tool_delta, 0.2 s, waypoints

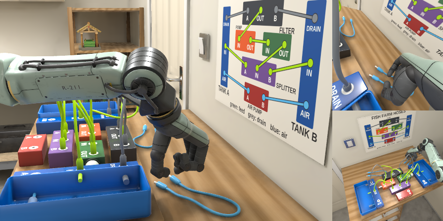R 12 327 697, -15 99 4, 76 9 64, 6, tips 22 38 129, 24 74 130, 8 53 90, -14 48 80. Base. Camera 371, 0 25 97, 100 0 0

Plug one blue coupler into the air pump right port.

R500501508501500503500t499500500i500500500m500500500r500500500 B500500500
